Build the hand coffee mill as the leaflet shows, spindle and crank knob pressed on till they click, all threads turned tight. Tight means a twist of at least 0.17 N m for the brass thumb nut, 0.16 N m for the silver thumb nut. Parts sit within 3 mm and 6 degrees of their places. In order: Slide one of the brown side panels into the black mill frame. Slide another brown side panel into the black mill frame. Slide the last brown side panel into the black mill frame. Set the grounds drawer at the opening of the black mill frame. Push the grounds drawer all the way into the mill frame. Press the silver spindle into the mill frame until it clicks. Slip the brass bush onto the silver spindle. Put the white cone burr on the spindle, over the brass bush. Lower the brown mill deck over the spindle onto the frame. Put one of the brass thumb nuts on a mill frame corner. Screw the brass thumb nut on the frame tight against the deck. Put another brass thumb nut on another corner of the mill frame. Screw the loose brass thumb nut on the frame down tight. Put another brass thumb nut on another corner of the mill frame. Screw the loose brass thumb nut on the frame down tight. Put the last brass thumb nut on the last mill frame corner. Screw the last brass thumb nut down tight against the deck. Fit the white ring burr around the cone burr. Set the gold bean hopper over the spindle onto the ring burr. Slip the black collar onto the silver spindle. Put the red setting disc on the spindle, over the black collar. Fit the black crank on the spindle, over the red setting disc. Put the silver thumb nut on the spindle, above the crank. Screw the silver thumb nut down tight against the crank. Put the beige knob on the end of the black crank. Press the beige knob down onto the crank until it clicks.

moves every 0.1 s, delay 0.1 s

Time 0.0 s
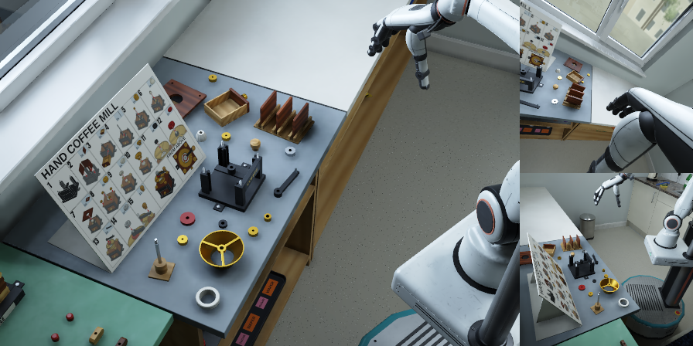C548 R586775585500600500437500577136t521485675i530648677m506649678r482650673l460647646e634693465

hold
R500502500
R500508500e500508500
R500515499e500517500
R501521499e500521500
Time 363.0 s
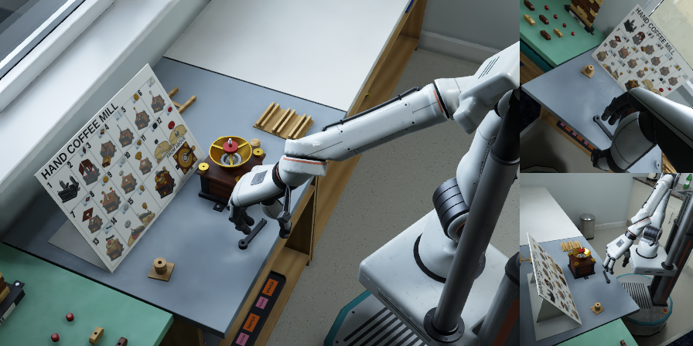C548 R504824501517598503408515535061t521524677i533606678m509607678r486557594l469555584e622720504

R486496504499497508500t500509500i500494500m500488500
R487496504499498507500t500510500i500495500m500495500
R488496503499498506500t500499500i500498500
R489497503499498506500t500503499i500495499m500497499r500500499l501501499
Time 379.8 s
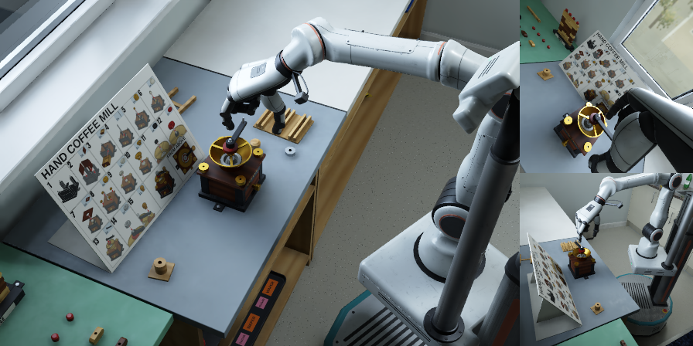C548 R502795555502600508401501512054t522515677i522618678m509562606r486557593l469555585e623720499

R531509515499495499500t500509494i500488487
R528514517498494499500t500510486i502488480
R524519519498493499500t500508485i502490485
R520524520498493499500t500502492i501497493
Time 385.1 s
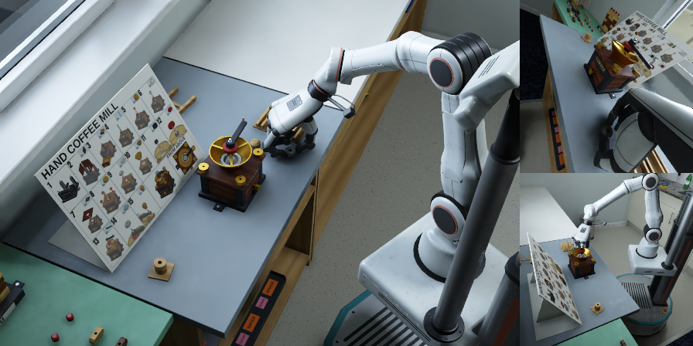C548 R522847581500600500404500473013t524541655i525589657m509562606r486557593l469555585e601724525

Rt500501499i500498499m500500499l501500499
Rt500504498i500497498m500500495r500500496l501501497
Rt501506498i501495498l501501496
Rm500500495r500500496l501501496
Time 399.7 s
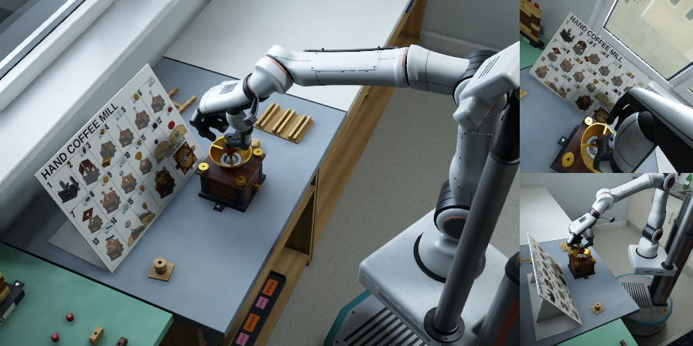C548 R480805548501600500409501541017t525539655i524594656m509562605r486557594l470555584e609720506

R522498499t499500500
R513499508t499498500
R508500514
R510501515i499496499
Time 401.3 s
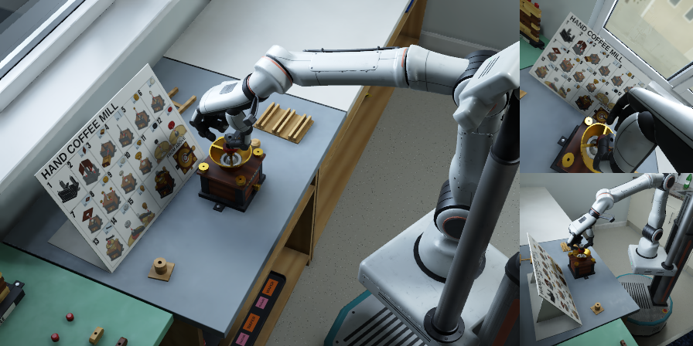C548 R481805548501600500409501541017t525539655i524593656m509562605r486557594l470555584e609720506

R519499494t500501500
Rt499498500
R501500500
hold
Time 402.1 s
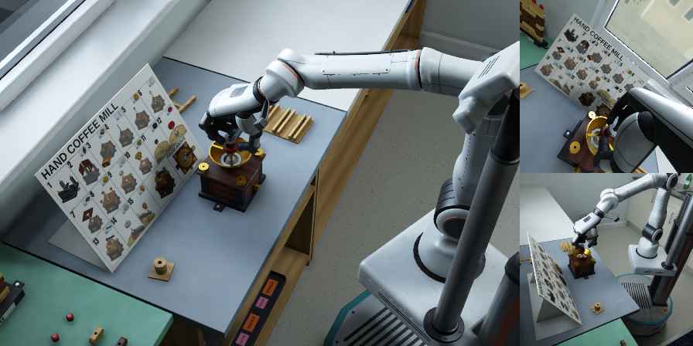C548 R487805547501600500409501541017t525540654i525595657m509562605r486557594l470555584e614720504

R510500514
R513500512i500495499
R511500509
R496500509i500493498
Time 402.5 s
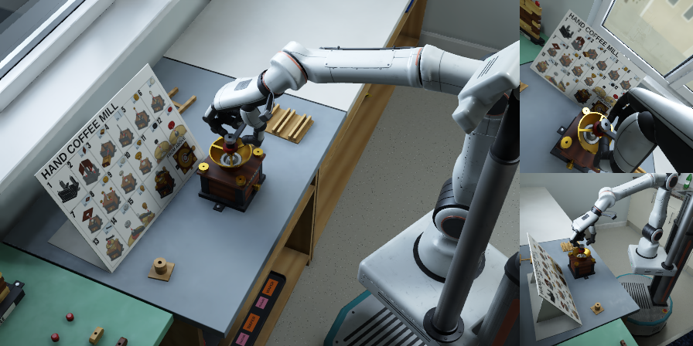C548 R490805553501600500409501541019t524539654i524597657m509562605r486557594l470555584e615719504

R481500509
R481500501i500499499
R490499491i500501500
R495498487t501501500i500502501
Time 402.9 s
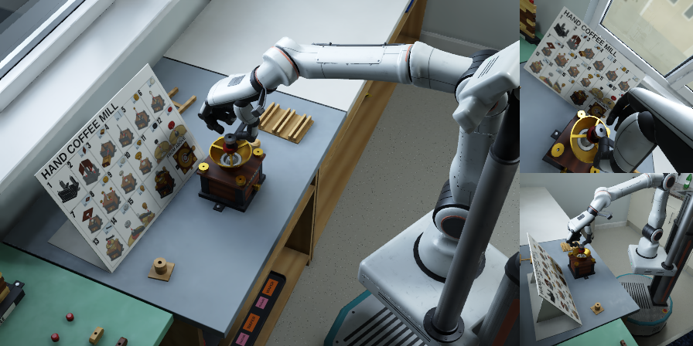C548 R484805555501600500409501541018t522537655i524592656m509562605r486557594l470555584e609720506

R493499486
R490500488500500501500t503504499
R491500491t503506499
R506499491t502506499
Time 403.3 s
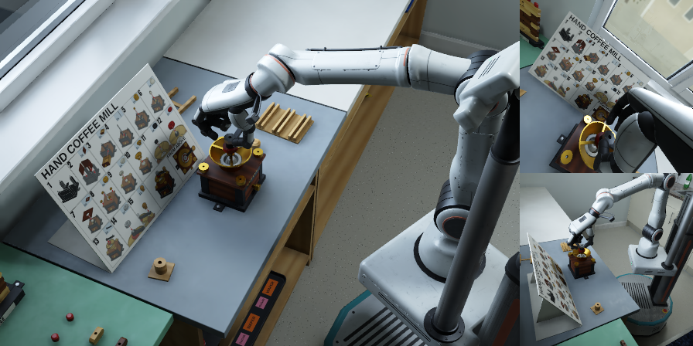C548 R481806549500600500409500541020t524537655i525594657m509562605r486557594l470555584e608720506

R522498491t501505499
R522498499t500501500
R513499509t499498500
R508500514
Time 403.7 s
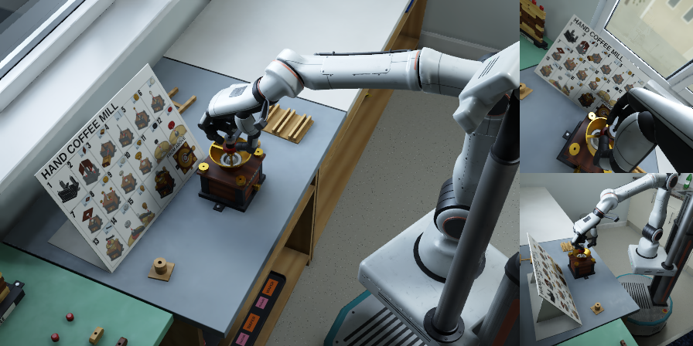C548 R487805547499600500409499541015t525542654i525595657m509562605r486557594l470555584e614720504

R510501514
R513501512i499495498
R511501509i500494498
R496500509i501493498
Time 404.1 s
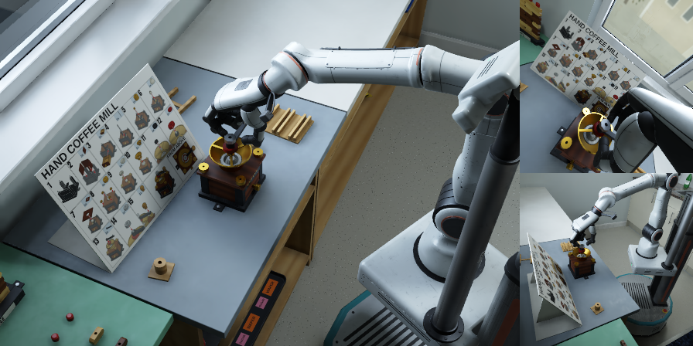C548 R490805553500600500409500541019t525539654i524597657m509562605r486557594l470555584e615719504

R481500509
R482500501i500499499
R490499492i500502500
R494498487i500502501
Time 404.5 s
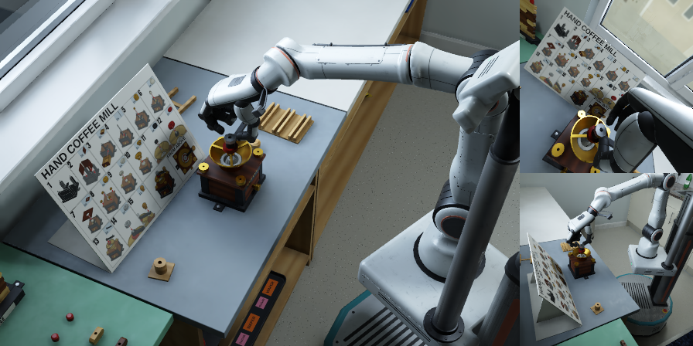C548 R484806555501600499409501541018t523538655i525592655m509562605r486557594l470555584e609720506

R493499486t502503500
R490500488
R491500491t503506499
R506499491
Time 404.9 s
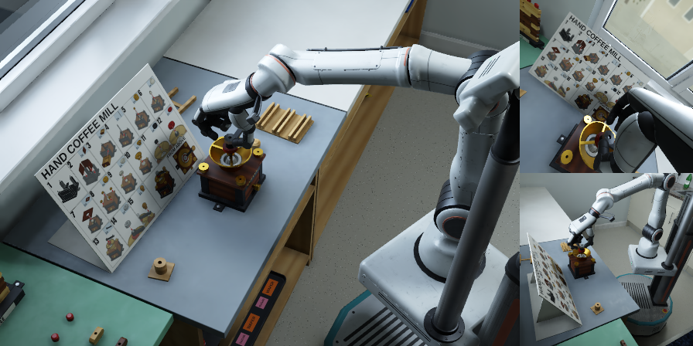C548 R481806549500600500409500541020t524536656i525594657m509562605r486557594l470555584e608720506

R521498491t501505499
R521499499t499500500
R513500509
R508500514t499498500
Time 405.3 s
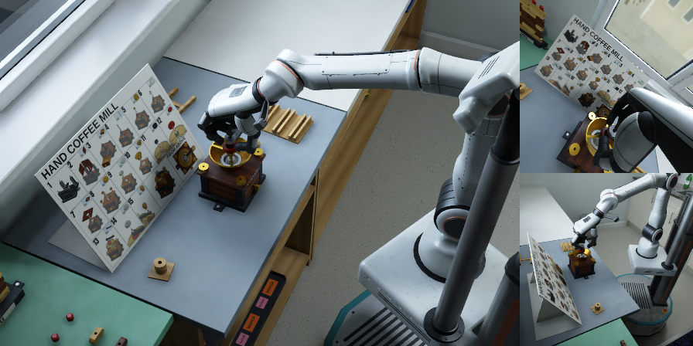C548 R487805547499600500409499541016t525541655i525595657m509562605r486557594l470555584e614720504

R510500514
R513500512
R512501509i500494498
R496501509
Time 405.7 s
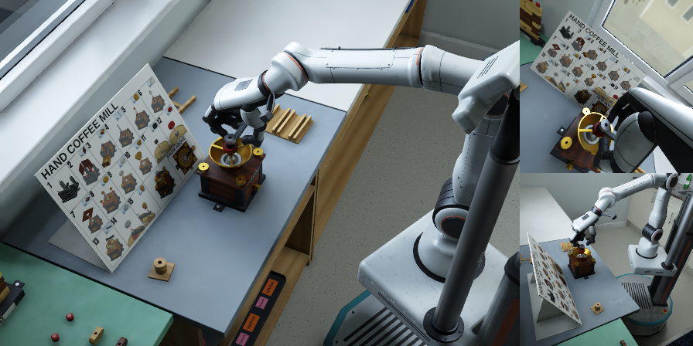C548 R490805553500600500409500541019t524540654i524597658m509562605r486557594l470555584e615719504

R480500509i500494498
R481500501i500498499
R490499491i500501500
R494498487i500502501
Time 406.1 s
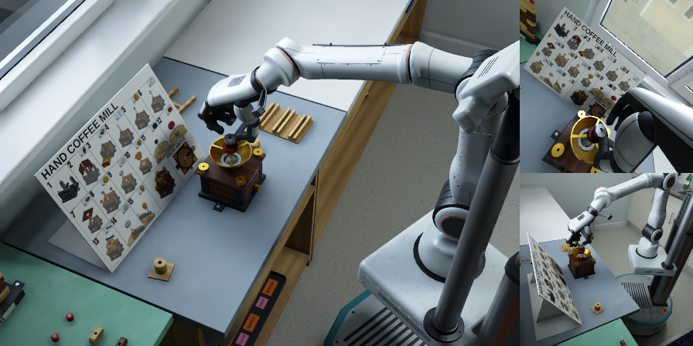C548 R484806555501600499409501541018t522538655i524592656m509562605r486557594l470555584e609720506

R493499487
R490499488t504505499
R491499490t504507499
R506500490
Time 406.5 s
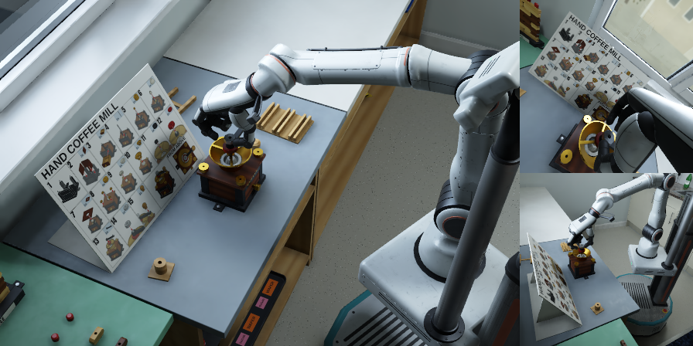C548 R481806549500600500409500541020t524537655i525594657m509562605r486557594l470555584e608720506

R521499491t501505499
R519498494t499500500
R508499498t499498500
hold
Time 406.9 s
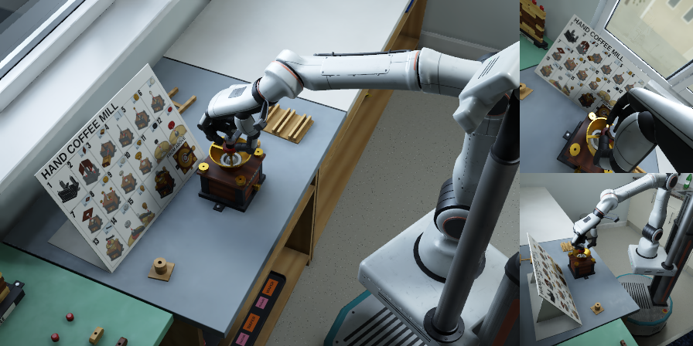C548 R486805546499600500409499541015t525542655i525594657m509562605r486557594l470555584e614720504

hold
R503499506
R506499511
R508499514
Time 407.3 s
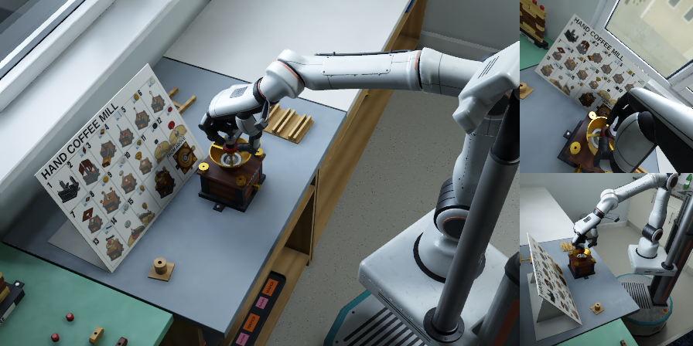C548 R487806547500600500409500541017t525540654i525594657m509562605r486557594l470555584e614720504

R509499516i499499500
R504500517
R497501511499500500500i499495498
R493500500500494500500i500496498
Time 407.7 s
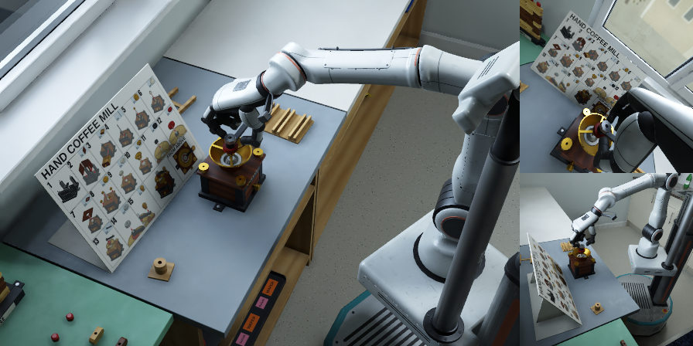C548 R488806553500600500409501540017t525540654i524595657m509562605r486557594l470555584e612720505

R494498493501487500500i500499499
R498499493500484500500
R500499498499484500500i500501501
R500499500499490501500
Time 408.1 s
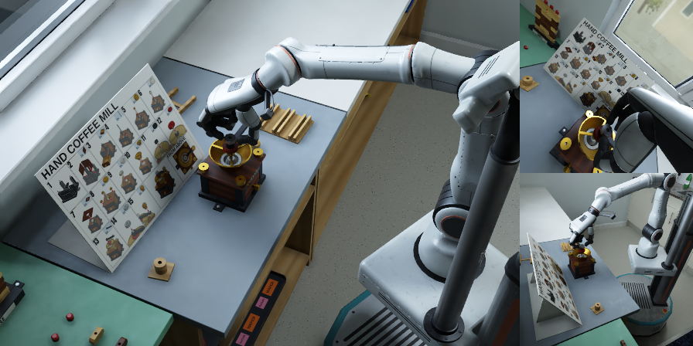C548 R485806551501600500402501522016t525540654i524593656m509562605r486557594l470555584e609720507

hold
hold
Rt500503500i500497500
R502499500500500500500t500505500i501495500
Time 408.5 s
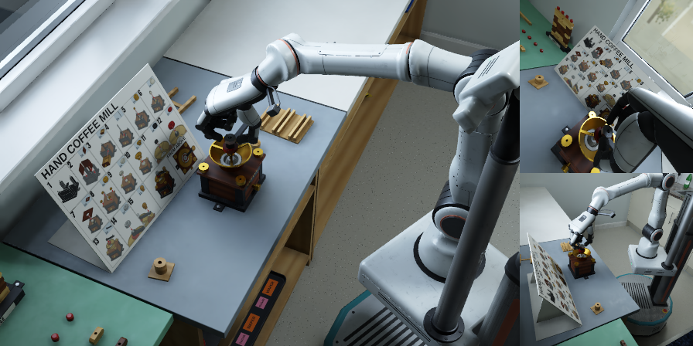C548 R485806551501600500401501516016t525540654i524594657m509562605r486557594l470555584e609720507

Ri501495500
Ri501495500
Rt500505497i501492496m500500498r500500498l500500499
Rt501514493i502484491m500499495r500500496l501500496
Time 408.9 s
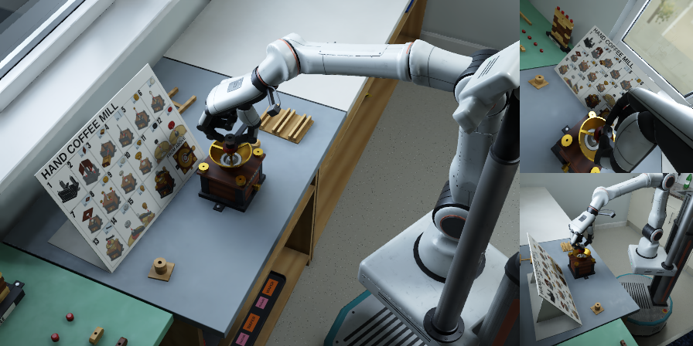C548 R485806551501600500401501516010t525544655i525589657m509562605r486557593l470555584e609720507

R501500500500501500500t502522489i504478487r500500496
R502499500500508500500t502521491i504479489m500500495r500500496l501501496
R502498501500515500500t502522491i504478489m500500495r500500496l501501496
R502498501500518500500m500500496r500501496
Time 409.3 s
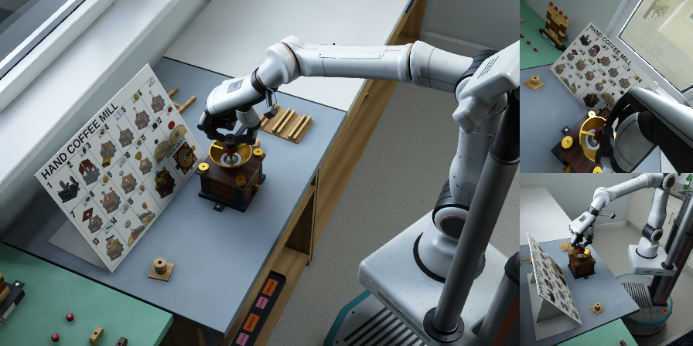C548 R485806551501600499404501528008t523546653i525588655m509561598r486557588l470556579e610720506

R502498500501518500500m500500496r500501496l500501497
R502498500501518500500m500500496r500501496l500501497
R502498500501517501500t506522490m500500496r500501496l500501497
R502498501501510501500i504479490m500501496r500501497l500501497
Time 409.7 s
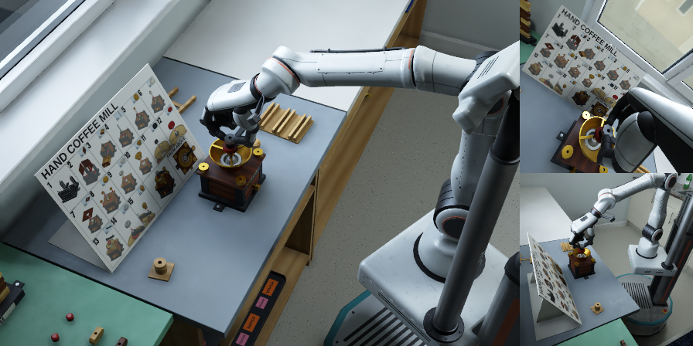C548 R485806551500600500415501552007t520546654i525587655m509561593r486558583l470558575e611720505

R502498501500503500500r499501497l500501498
hold
Rm500502499r499502499l500501499
R501499500
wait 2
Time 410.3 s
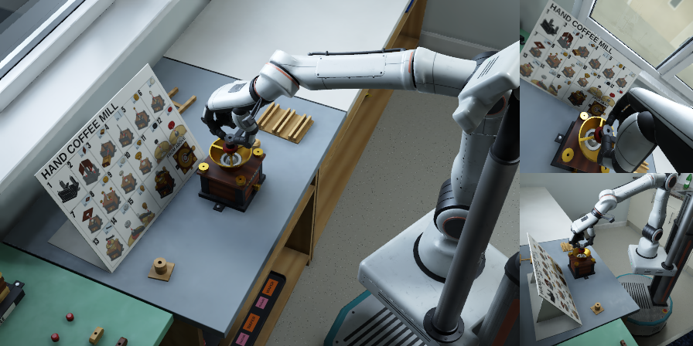C548 R485806551501600500416501554008t521546654i525587656m509564589r485560580l469559572e611720505

hold
Rt507519491i503483491r500501499
Rt503508497i501492497
R502498501500501500500t500499500i500499500r500499500
Rt500499500i500501500r500499500
Rt500499500i500501500
R502499500t501499499i500502499
Rt500496500i499504499m500500501r500500501l500500501
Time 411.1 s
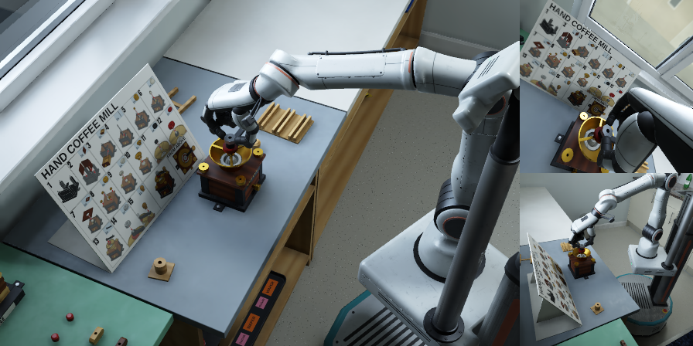C548 R485806551501600500416501555012t520543654i525589656m509564589r486560580l469559572e611720505

Rt502491501i499509500m500499507r500500505l499499502
Rt502493501i499508501m500497510r501499505l501497508
Rt502496500i499504501m500498511r501498509l501498505
Rt502499500m499500508r500498507l502498507
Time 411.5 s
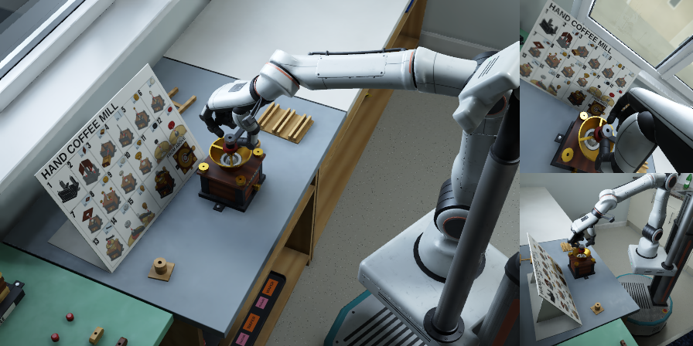C548 R485806551501600500416501555023t522535655i524598656m509562598r486559585l469557577e611720505

Rt501500500m499501505r499499506l501499506
Rl501499504
Rm500500502r500500503l500500502
hold
